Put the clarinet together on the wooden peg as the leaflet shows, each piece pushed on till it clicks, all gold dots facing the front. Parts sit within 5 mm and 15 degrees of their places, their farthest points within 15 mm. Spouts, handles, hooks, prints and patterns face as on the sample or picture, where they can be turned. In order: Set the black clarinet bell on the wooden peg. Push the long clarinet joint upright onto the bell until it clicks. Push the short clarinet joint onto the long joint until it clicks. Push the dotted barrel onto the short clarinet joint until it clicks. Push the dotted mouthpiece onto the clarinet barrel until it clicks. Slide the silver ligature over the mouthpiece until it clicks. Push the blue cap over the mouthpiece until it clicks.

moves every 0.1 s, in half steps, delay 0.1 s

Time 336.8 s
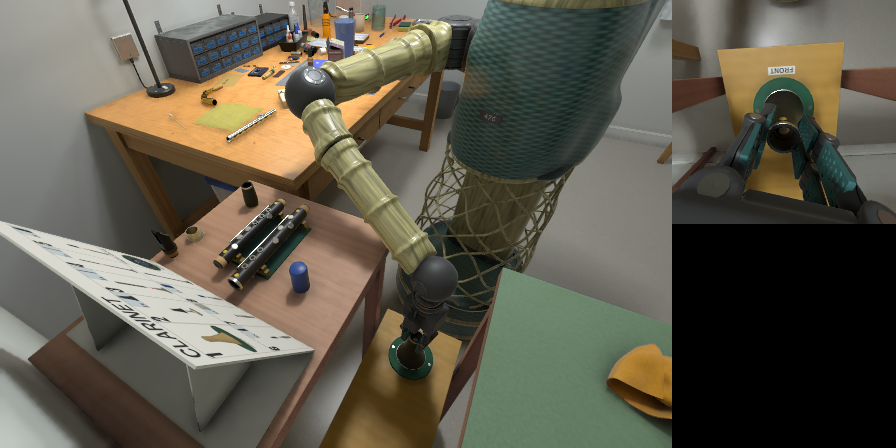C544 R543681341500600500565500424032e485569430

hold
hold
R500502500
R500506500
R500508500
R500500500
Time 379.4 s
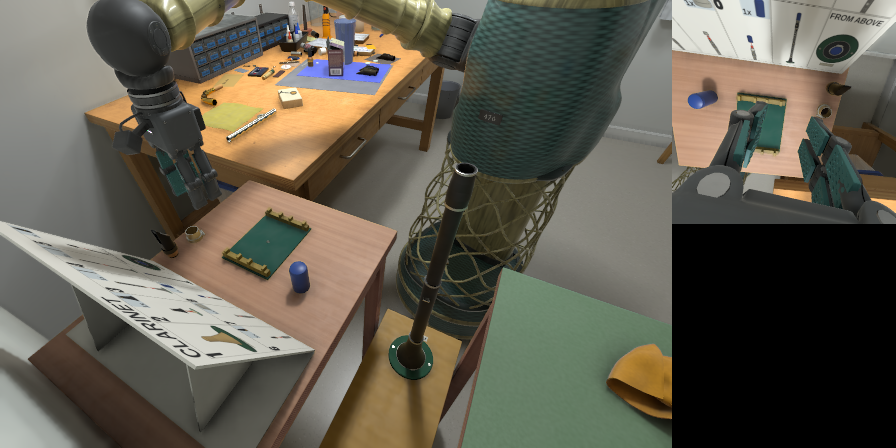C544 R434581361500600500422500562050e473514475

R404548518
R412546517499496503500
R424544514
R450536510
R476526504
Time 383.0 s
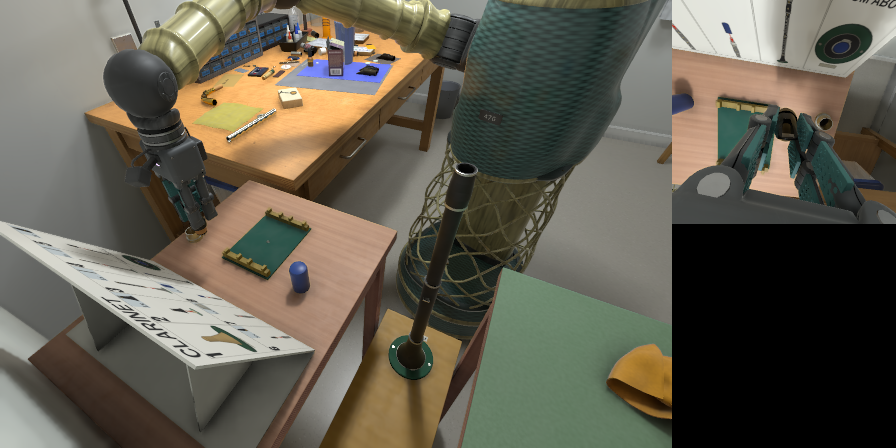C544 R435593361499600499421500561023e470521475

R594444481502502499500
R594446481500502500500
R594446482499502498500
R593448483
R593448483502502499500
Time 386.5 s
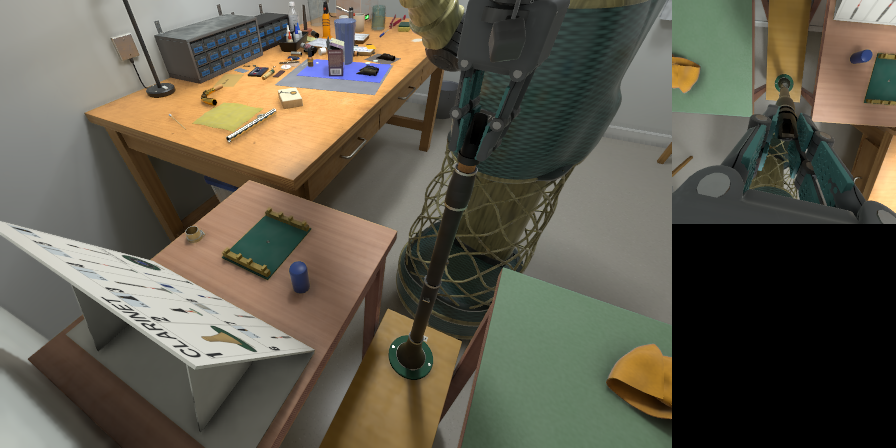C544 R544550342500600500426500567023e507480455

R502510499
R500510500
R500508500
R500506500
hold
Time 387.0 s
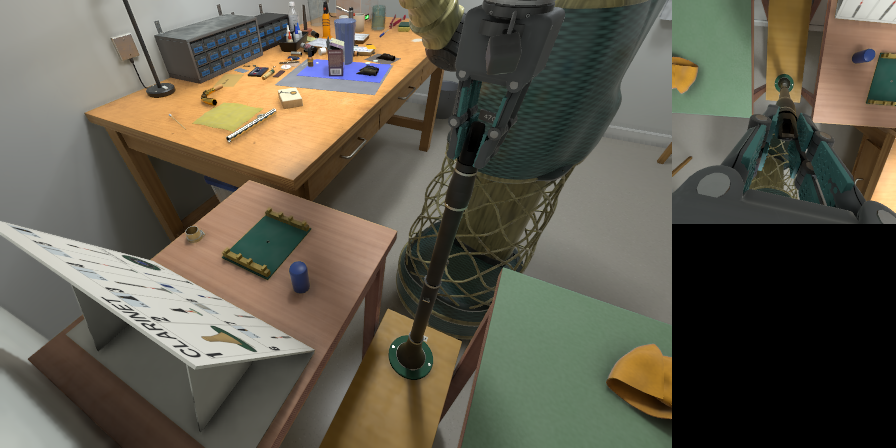C544 R544552342500600500426500567023e506481455

hold
R500506500
R500508500
R500512500
R500516500
R499520498
R499524498
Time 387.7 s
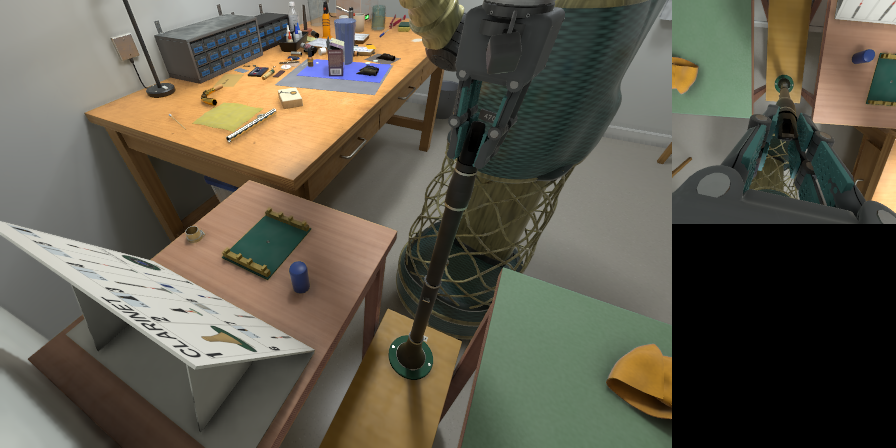C544 R545552342500600499426500567023e506481455

R499528498
R499530498
R499532498
hold
hold
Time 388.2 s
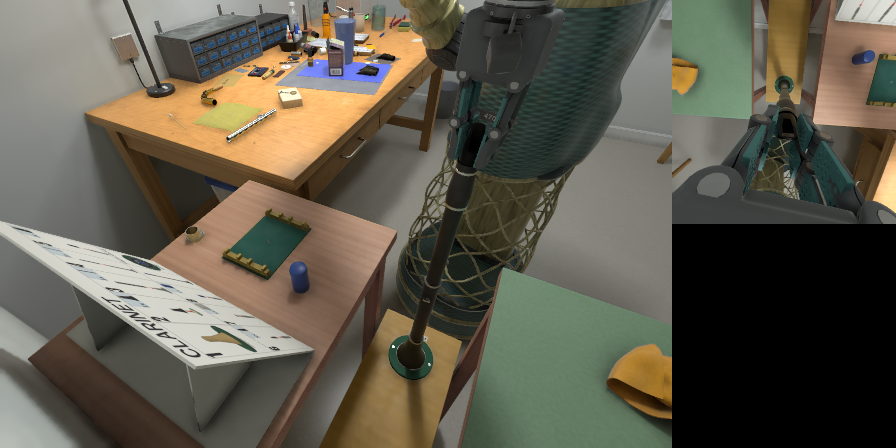C544 R545552342499600498426500567023e506481455

R497518499
R497506499504500498527
R499504498
R500502500
hold
R500496500
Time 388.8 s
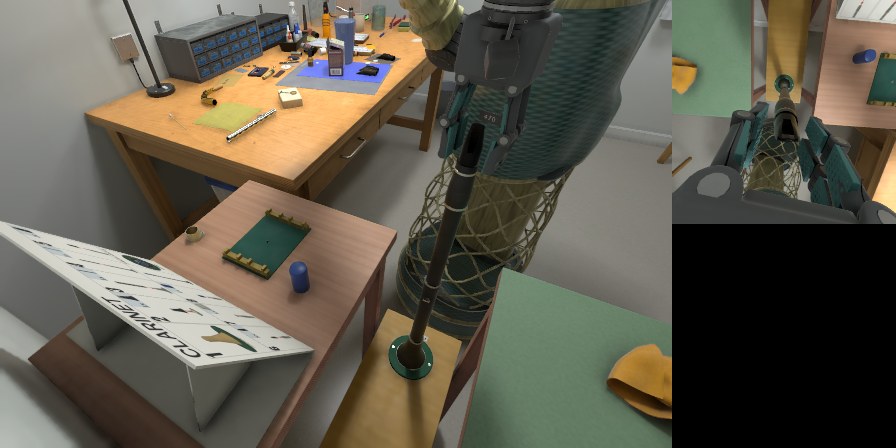C544 R544553342500600500426500567051e506481455

R500486500
R502470499
R503442501
R501420502
R490414502500498500500
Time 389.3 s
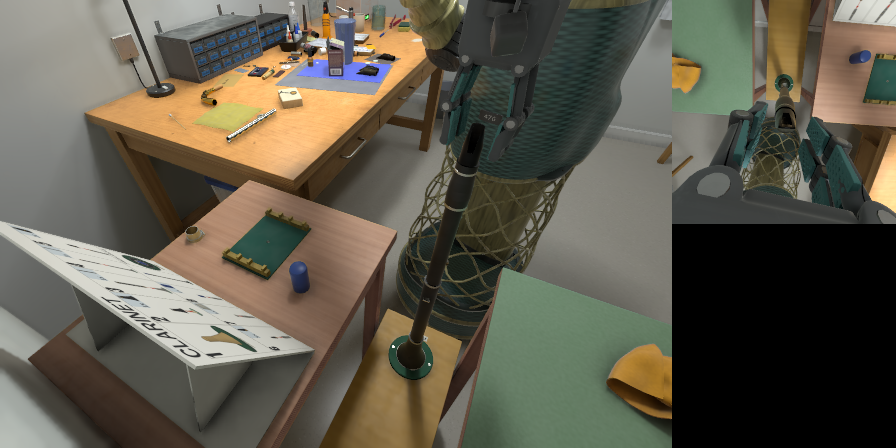C544 R544546342500600500426500567051e508479456

R476424506500496500500
R453452513500492500500
R430480520500486500500
R410510524500480500500
R400530526500476500500
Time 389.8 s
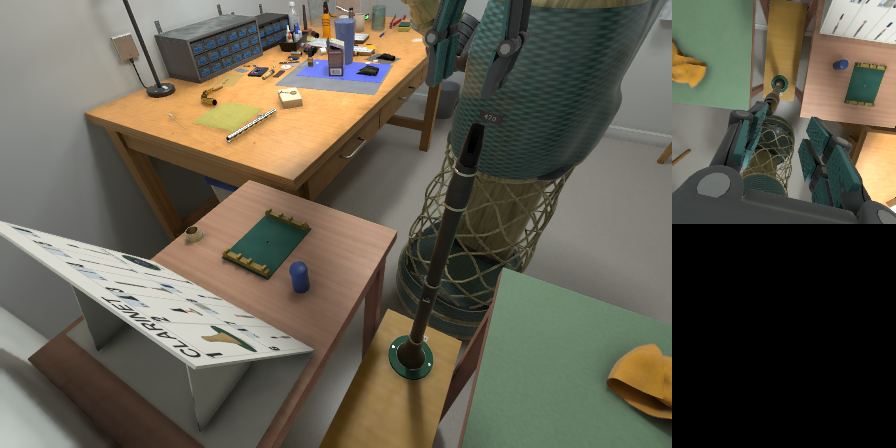C544 R535530345500600500421500562051e506477461

R399544527501472502500
R403548527501472502500
R407552526501472502500
R407556526501472502500
R407560526500472500500
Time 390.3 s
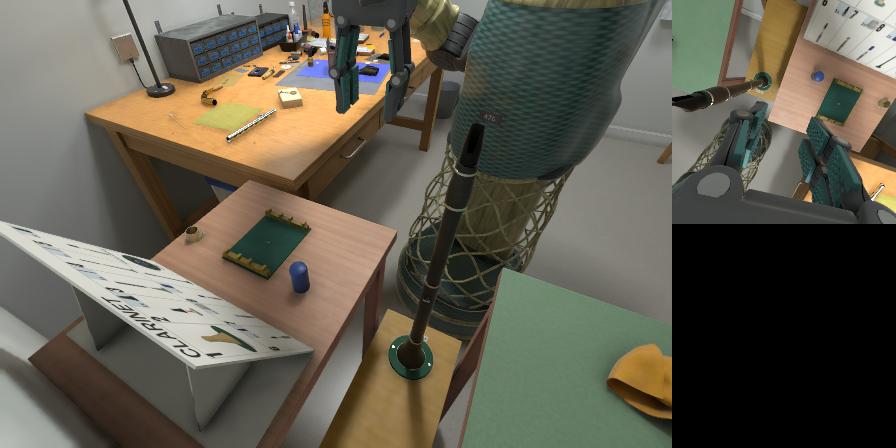C544 R508541352500600500409500540050e491488471

R409560525500472500500
R410560524501472502500
R412562523501472502500
R412564523500474500500
R413564525500474500500
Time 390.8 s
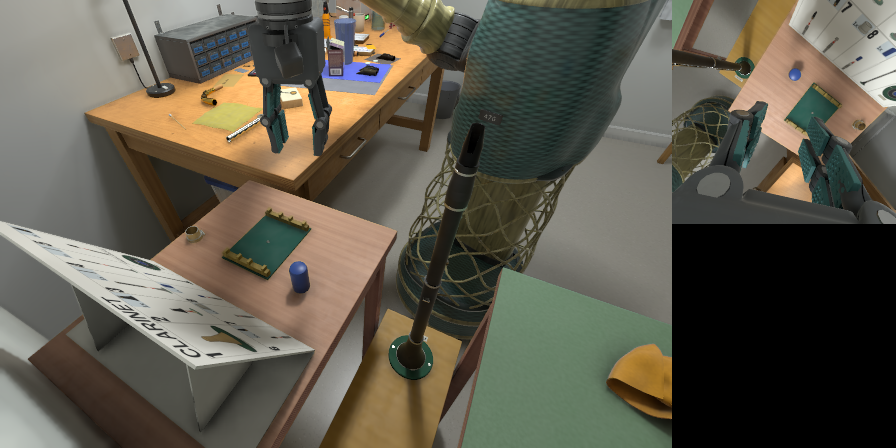C544 R483558358500600500401500515050e479501478

R413564525501472502500
R413566525501472502500
R412564523501472502500
R412564523500472500500
R415566525500472500500
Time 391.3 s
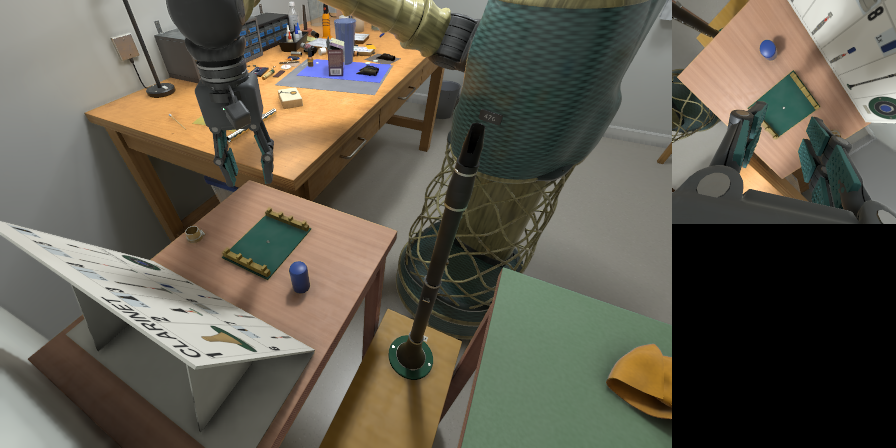C544 R459575365500600500401500489051e470514484

R413566525501472502500
R414564523501472502500
R414566523499472503500
R415568525498474501500
R415566525500476500500
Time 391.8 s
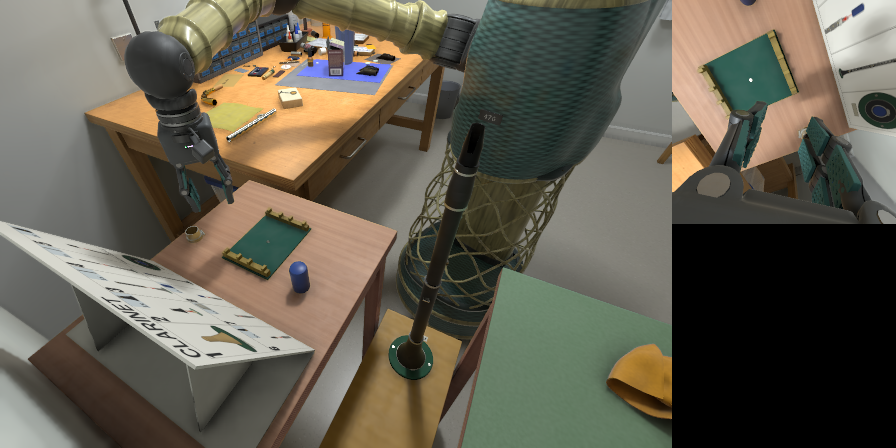C544 R435593371500600500407500462050e465527487

R422564521501482502500
R433558517501490502500
R457544511
R479530507
R494514500499500503500
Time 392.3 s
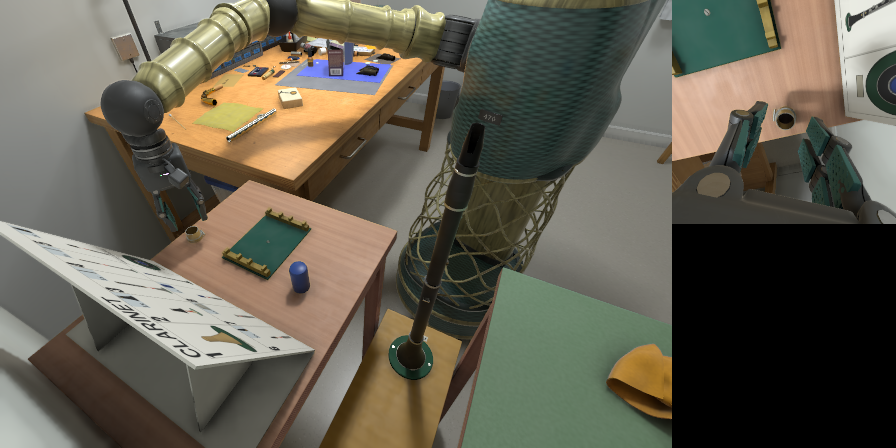C544 R416610377501600500413501450051e462538486

hold
hold
hold
R503508501
R503520501
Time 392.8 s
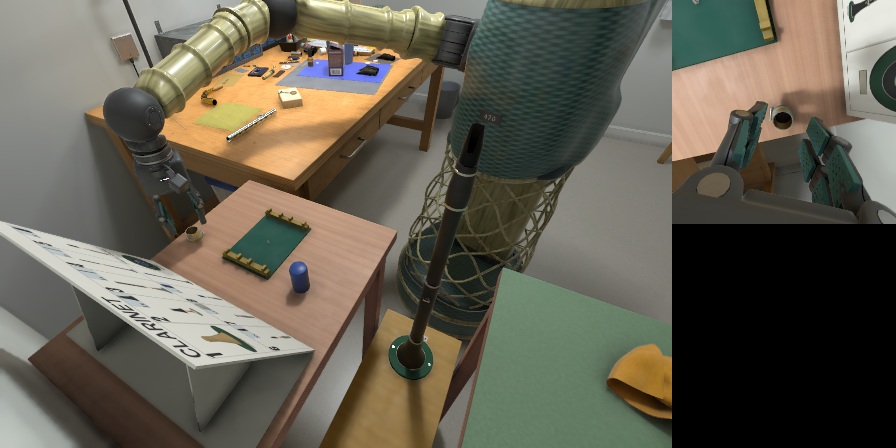C544 R415612377500600500413500450051e462539487

R503530501
R502534499
R502530499
R502520499
R502510499
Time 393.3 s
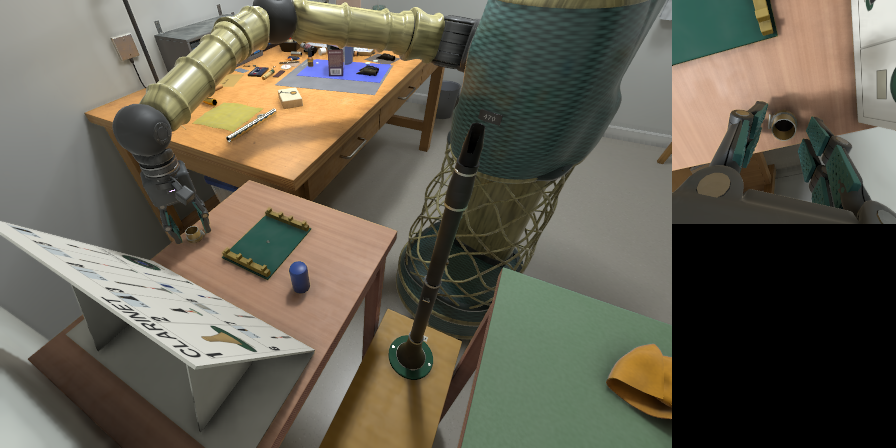C544 R415619377500600500413500450051e461542486

hold
R500500500
R500500500500500500460
R500500500500500500460
R502498499500500500460
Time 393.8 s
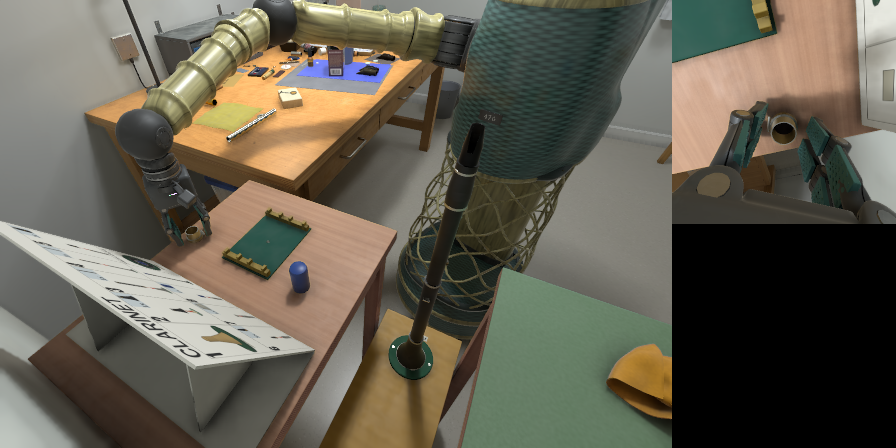C544 R415621377500600500413500450044e461543486

R503498501500500500474
hold
hold
hold
hold
R502488499
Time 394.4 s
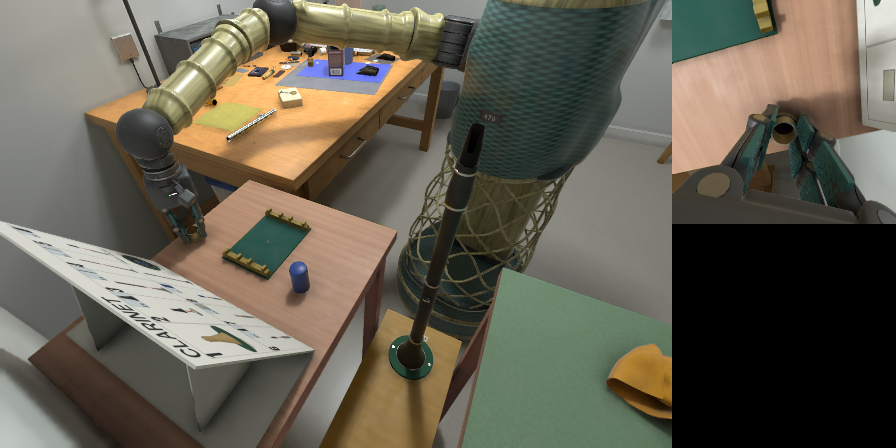C544 R415621377500600500413500450026e461543487

R502472499e500494500
R509446496500506500500e503480503
R521426493500514500500e506468504
R538412488500528500500
R552410485500540500500
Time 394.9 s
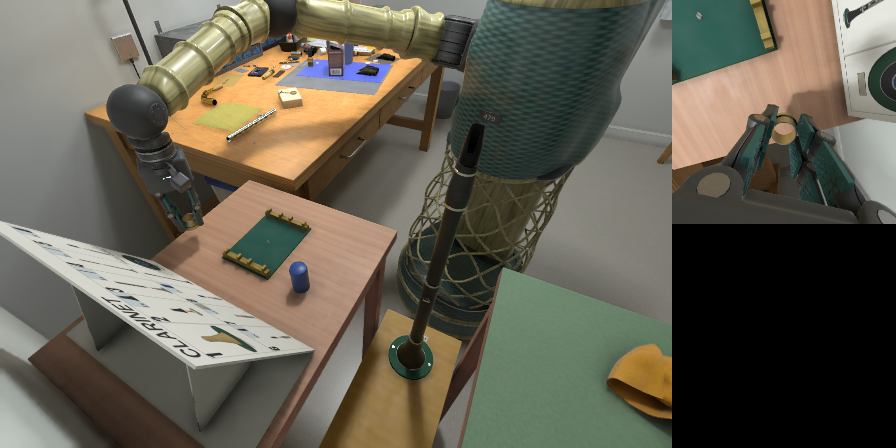C544 R418608376500600500410500457026e461539487

R561414481500550500500
R569420478500556500500
R573426478499558498500
R577428477499558498500
R581432477501558497500
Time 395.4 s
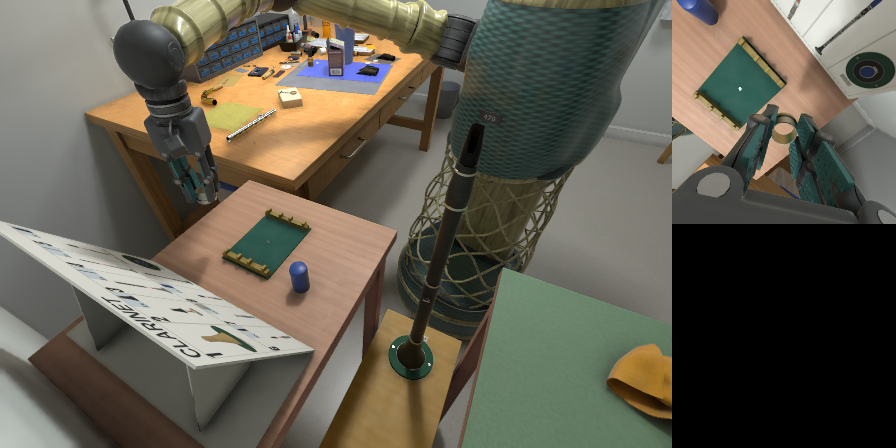C544 R436586371499600499400499505026e466524488

R583434476502556499500
R584436474500556500500
R584438474499558498500
R585442475499558498500
R585444475499558498500
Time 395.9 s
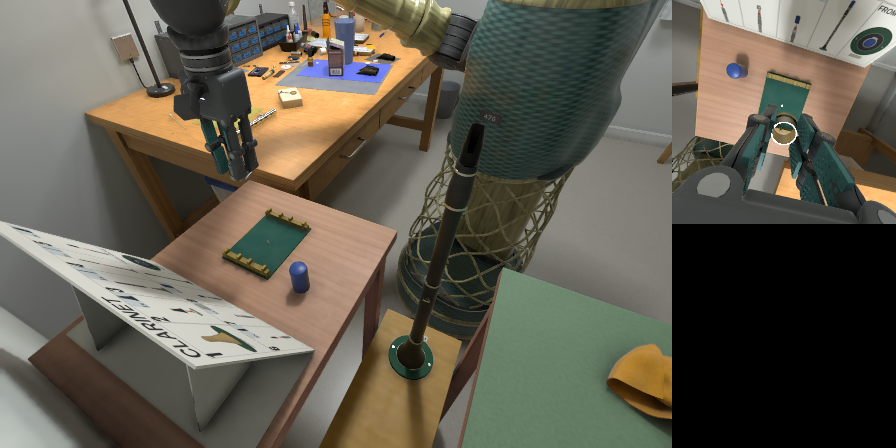C544 R459569365500600500417500556026e473510484

R587444475500558500500
R589444474500558500500
R591446473500558500500
R591448473499558498500
R589448474499558498500
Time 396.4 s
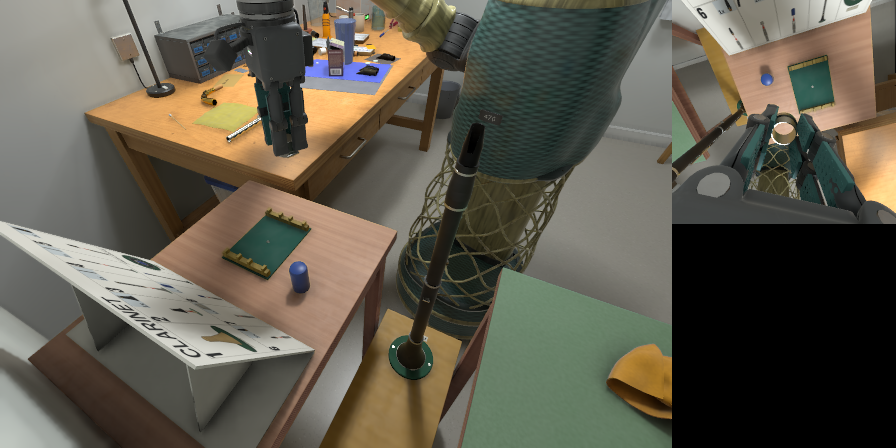C544 R483554358499600500458500591026e483495478

R589448474499558498500
R591450473500556500500
R592450472500556500500
R592452472499558498500
R592452472499558498500
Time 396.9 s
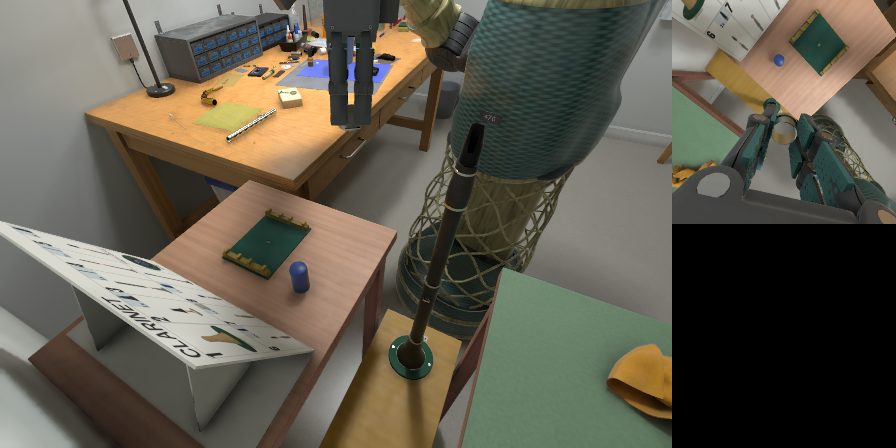C544 R507540351499600500511500599026e498480471

R593456474500558500500
R595458473500556500500
R594464472500548500500
R589472474499538498500
R575488477499526498500
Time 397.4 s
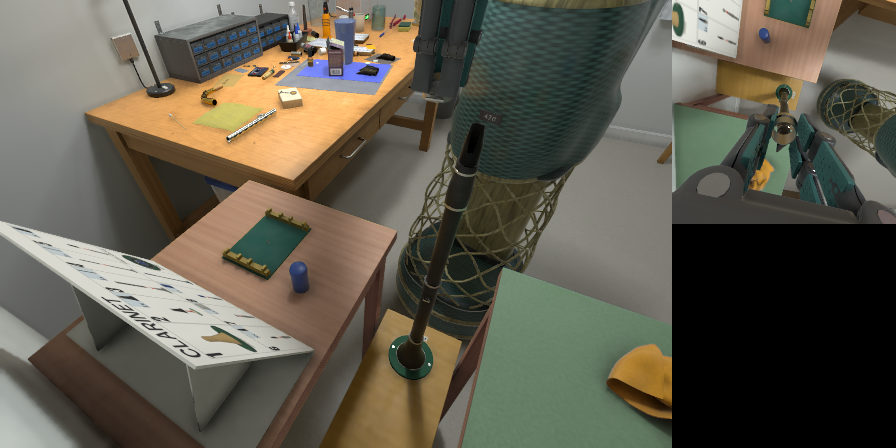C544 R532529343499600500557500582026e518467463

R558502483500514500500
R535516490
R514524496
R500516500
hold
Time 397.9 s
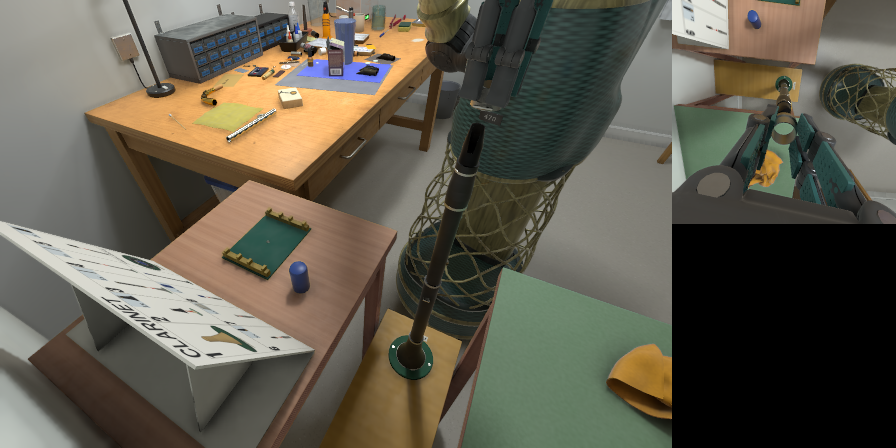C544 R543532340500600501565500576026e526464458

hold
R503500501
R502502499
R499510498
R498520496
